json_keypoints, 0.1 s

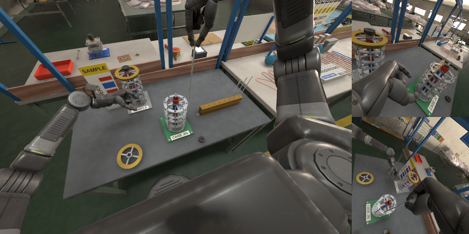R 402 -218 530, 3 3 -100, 66 75 4, 0, tips 15 38 124, 16 54 126, 6 44 66, -10 41 59, -22 41 54. L 499 15 242, -41 -71 -58, -87 50 0, 29, tips 15 -16 125, 15 -76 125, 6 -44 74, -10 -40 66, -21 -39 60. Base. Head -21 54. Camera 65 -26 686, 53 -21 -82, -36 -93 0
{"right": {"points": [398.4, -221.7, 649.9, 395.5, -225.5, 529.5, 408.7, -210.5, 530.4], "thumb": [15.0, 38.1, 124.5], "index": [16.3, 53.6, 125.8], "middle": [6.4, 44.3, 66.3], "ring": [-9.9, 41.4, 59.2], "little": [-21.7, 41.1, 53.5]}, "left": {"points": [547.9, 99.9, 310.7, 477.8, 27.0, 241.6, 520.1, 2.8, 241.6], "thumb": [14.9, -16.3, 124.6], "index": [15.3, -76.4, 125.1], "middle": [6.1, -43.7, 74.2], "ring": [-9.6, -40.3, 65.8], "little": [-21.0, -38.9, 59.7]}, "base": [0.0, 0.0, 0.000], "head": [-0.367, 0.949]}

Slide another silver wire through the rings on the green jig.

{"right": {"points": [394.5, -204.6, 627.8, 391.9, -207.8, 507.4, 404.7, -192.5, 508.4], "thumb": [16.0, 45.4, 122.3], "index": [17.3, 46.2, 123.2], "middle": [6.3, 43.9, 66.6], "ring": [-10.4, 41.0, 59.7], "little": [-21.2, 41.1, 53.4]}, "left": {"points": [547.9, 99.8, 310.7, 477.9, 26.9, 241.6, 520.2, 2.7, 241.5], "thumb": [14.9, -16.4, 124.6], "index": [15.2, -76.4, 125.1], "middle": [6.1, -43.7, 74.3], "ring": [-9.7, -40.4, 65.1], "little": [-20.8, -38.8, 59.8]}, "base": [-0.1, 0.2, 0.000]}
